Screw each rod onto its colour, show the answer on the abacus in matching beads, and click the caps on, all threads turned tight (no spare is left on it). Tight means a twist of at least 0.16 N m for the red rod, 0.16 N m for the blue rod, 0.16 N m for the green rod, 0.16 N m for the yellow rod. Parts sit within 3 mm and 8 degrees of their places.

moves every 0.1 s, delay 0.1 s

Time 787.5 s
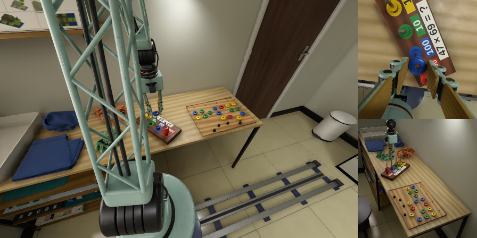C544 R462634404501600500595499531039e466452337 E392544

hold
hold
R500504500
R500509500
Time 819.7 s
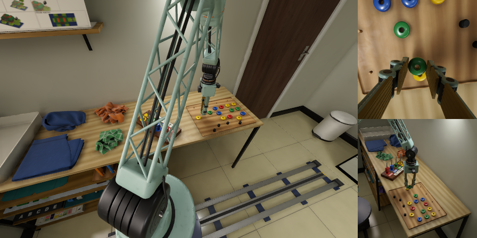C544 R543661441501600501504501400039e516483377 E392544

R446470487499501501500
R444473487499501501500
R444475486499501502500
R443477486499502502500
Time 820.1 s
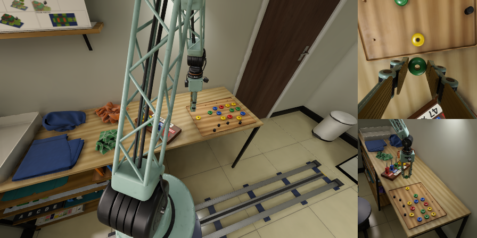C544 R521648435502600501503501400039e500471367 E392544

R442478486
R441479486
R442481486498501503500
R442482486
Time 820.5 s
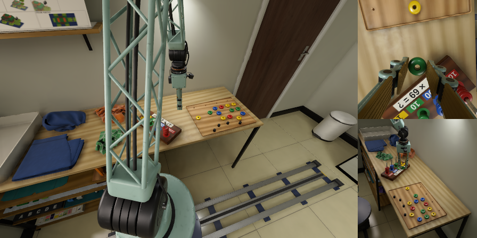C544 R497639429503600501501501400039e485462357 E392544

R441484486499502503500
R440485486
R440489486499501502500
R442492486
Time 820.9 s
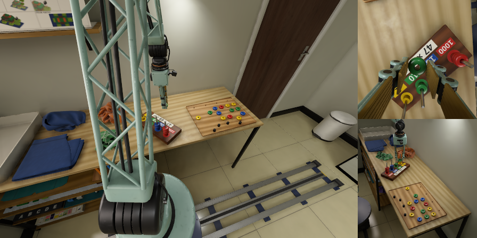C544 R472632423502600501498501400039e472457348 E392544

R445496487499501503500
R453501488499502503500
R464506491
R477509495
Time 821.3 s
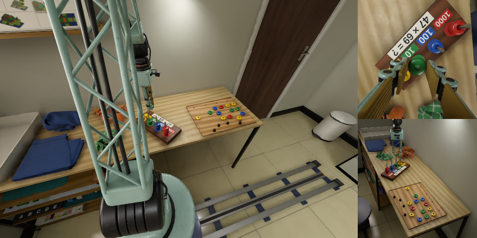C544 R451631418502600501496501400039e461455343 E392544

R488509498
R495506500
hold
hold
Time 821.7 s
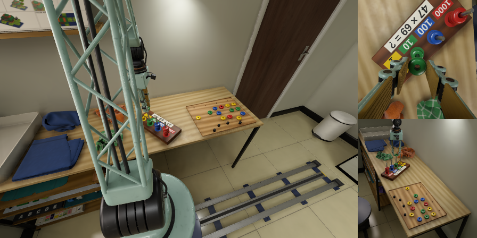C544 R446634417500600500496500400039e458456345 E392544

R501504500
R501508500
R500512500
R500515500
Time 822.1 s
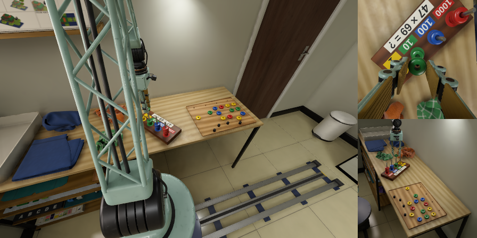C544 R446636417500600500496500400039e458457347 E392544

R500523500
R500529500
R500532500
R500531500
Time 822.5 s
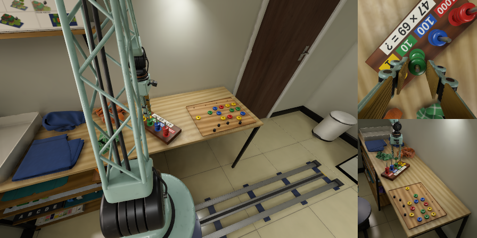C544 R446646417500600499496499400039e457461354 E392544

R500526500
R500520500
R500513499
R500508500501500500510
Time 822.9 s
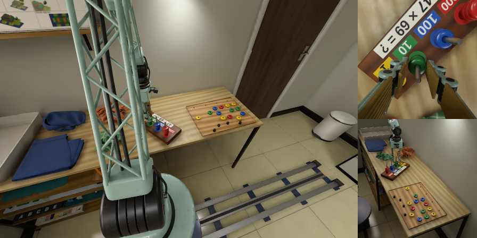C544 R446656417500600500496500400039e456467364 E392544

R500504500
hold
hold
hold
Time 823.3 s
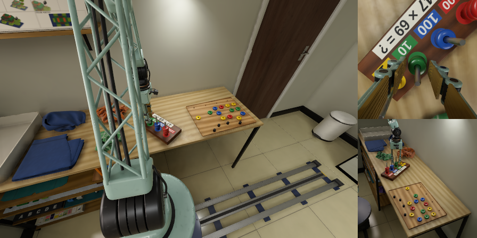C544 R446658417500600500496500400050e455468365 E392544

hold
R500493500
R500485500500500500504
R500472500
R500463500
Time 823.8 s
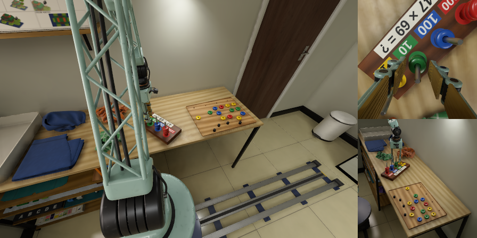C544 R446655417500600501496501400050e456466363 E392544

R502460500
R506466502
R521477507
R537485511
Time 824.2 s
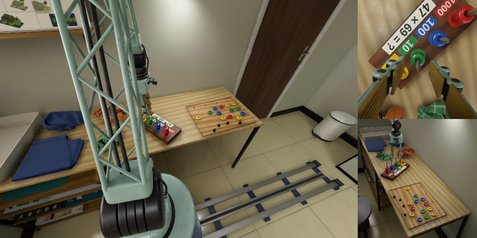C544 R447640417500600501496501400054e458458350 E392544

R551495516
R558500518
R562505521
R562508520
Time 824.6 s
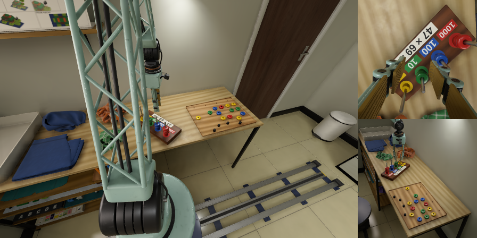C544 R466636423499600500496500400054e469458351 E392544

R562510520500501498500
R561512519
R561513519
R561514519
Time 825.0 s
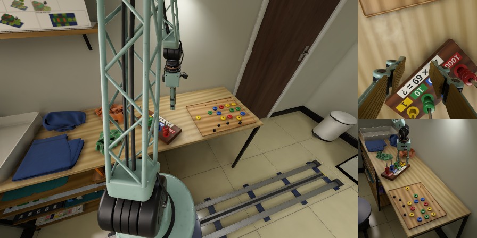C544 R492640432498600499496499400054e483463359 E392544

R562515519
R561516519
R560518519
R560519519
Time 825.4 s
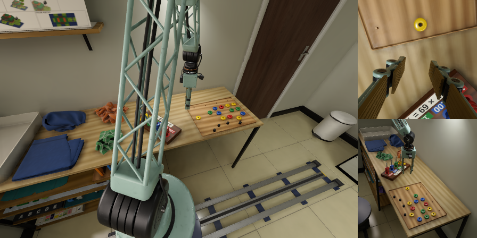C544 R517646440498600499496499400054e498471367 E392544

R560521519
R558522519
R556523518
R552524517
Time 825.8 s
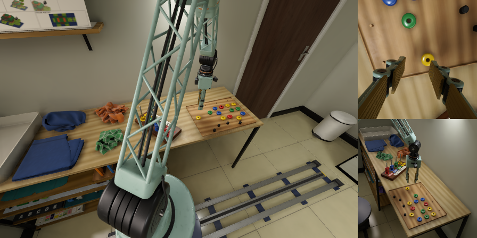C544 R542654448498600499496499400054e513481376 E392544

R543524514
R532522510
R520517506
R511512504
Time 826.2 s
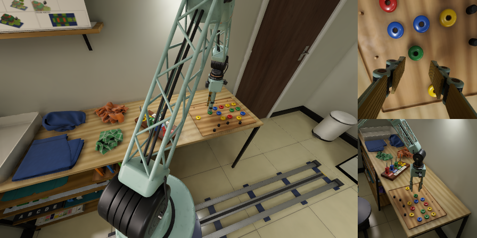C544 R560663453498600499495499400054e525492382 E392544

R504506503
R501503501
hold
hold
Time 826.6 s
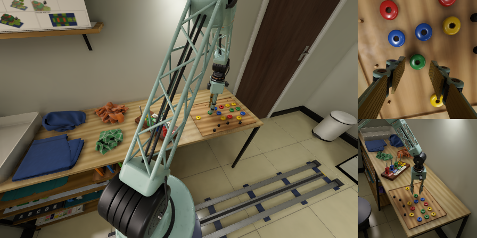C544 R563666454499600500495500400054e527495384 E392544

R500506500
R500511500
R500517500
R500518500
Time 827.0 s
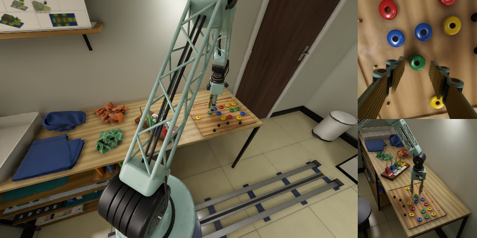C544 R563668454500600500495500400054e527496384 E392544

R500516500
R500510500
R500504500
hold
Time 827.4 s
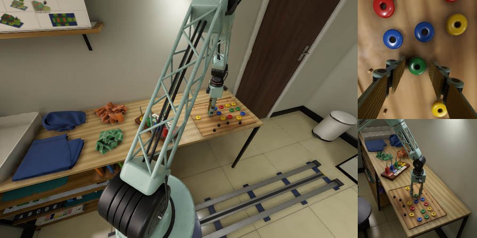C544 R563675454500600500495500400054e528499387 E392544

hold
R500499500500500500460
R500500500500500500460
R500500500500500500460
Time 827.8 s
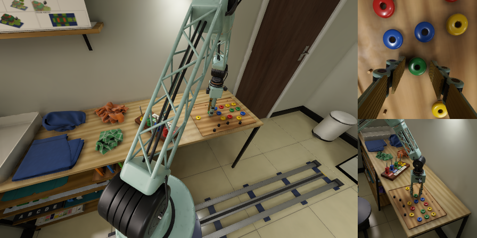C544 R563675454500600500495500400050e528499387 E392544

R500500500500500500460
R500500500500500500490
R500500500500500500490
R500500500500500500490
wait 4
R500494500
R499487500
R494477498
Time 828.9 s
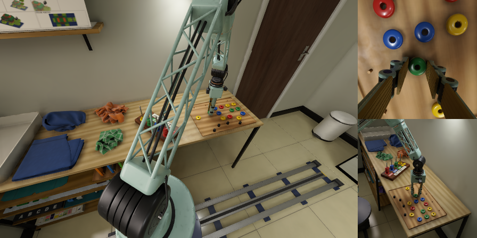C544 R563674454500600500495500400039e528499387 E392544

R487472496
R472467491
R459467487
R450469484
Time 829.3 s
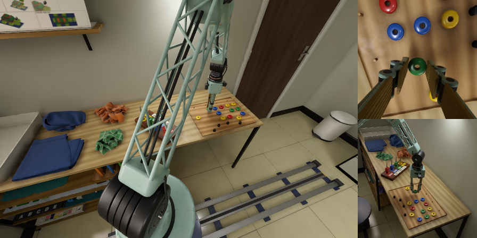C544 R557663453500600501496501400039e522490381 E392544

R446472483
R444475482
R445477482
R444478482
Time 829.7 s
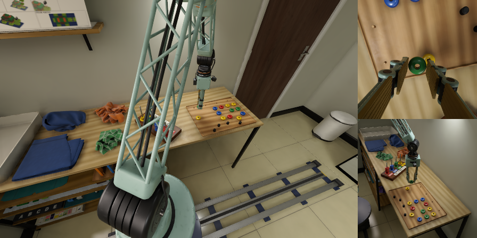C544 R535651445502600502495502400040e507477372 E392544

R443479482
R442480482
R443482482
R442483481
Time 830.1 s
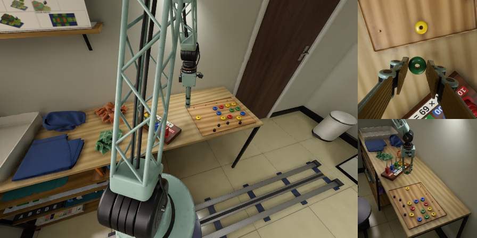C544 R512642438502600501495502400039e492467363 E392544

R441484481
R441485482
R441486482
R440488481
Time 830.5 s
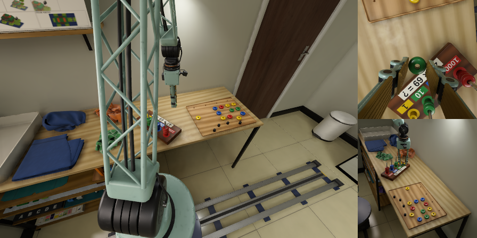C544 R487635430502600501495501400039e478460354 E392544

R440491481
R443494482
R446497483
R455502486
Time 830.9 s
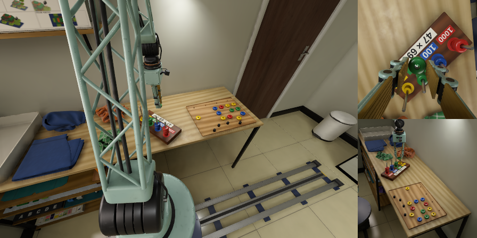C544 R463631422502600501495501400039e466456346 E392544

R465507489
R478510493
R487508497
R495505500
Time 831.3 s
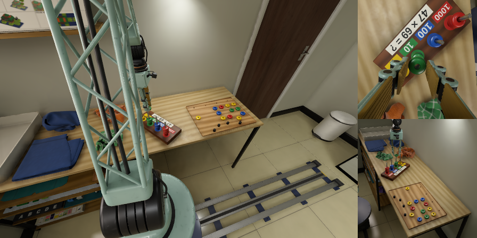C544 R447633417502600500496500400039e459456344 E392544

hold
hold
hold
R501504500
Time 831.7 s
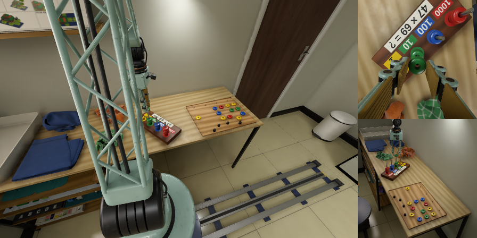C544 R446634417500600500496500400039e459456346 E392544

R503508500
R503514500
R501518499
R500526500
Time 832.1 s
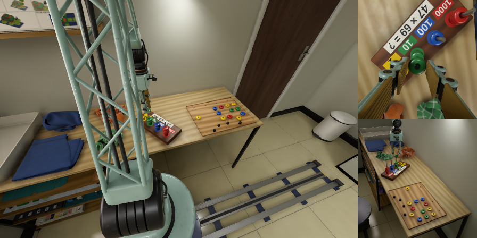C544 R447637417500600500495500400039e459457348 E392544

R500532500
R500532500
R500525500
R500516500
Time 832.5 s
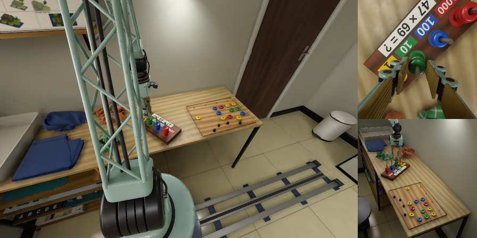C544 R447649417500600499496499400039e457463358 E392544

R500510500501500500510
hold
R500504500
hold
